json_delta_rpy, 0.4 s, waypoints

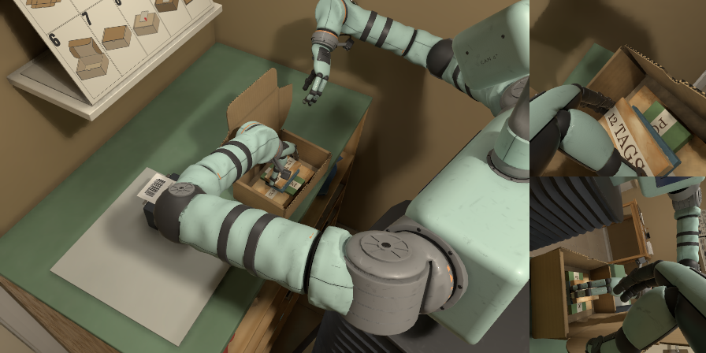R 509 -170 998, 16 42 -89, -73 66 18, 57, tips 13 5 104, 18 74 105, 3 74 105. L 445 -27 875, 0 -1 -100, -17 99 -1, 81, tips 13 12 103, 18 -92 103, 3 -91 104. Base. Camera 4 512 1695, 43 -46 -77, -70 -71 3

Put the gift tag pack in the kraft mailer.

{"right": {"position": {"x": -0.2, "y": 0.4, "z": 0.2}, "rotation": {"roll": -0.1, "pitch": 0.0, "yaw": 0.0}, "thumb": {"thumb_x": 0.1, "thumb_y": 0.0, "thumb_z": 0.0}, "index": {"index_x": -0.1, "index_y": 0.2, "index_z": 0.2}, "middle": {"middle_x": 0.0, "middle_y": -0.2, "middle_z": 0.1}}, "left": {"position": {"x": 0.2, "y": 1.3, "z": -11.5}, "rotation": {"roll": -0.2, "pitch": -0.3, "yaw": 0.1}, "grip": 0.95, "thumb": {"thumb_x": 0.0, "thumb_y": -16.3, "thumb_z": 3.7}, "index": {"index_x": -0.6, "index_y": 10.9, "index_z": 4.0}, "middle": {"middle_x": 0.2, "middle_y": 4.9, "middle_z": 0.8}}}
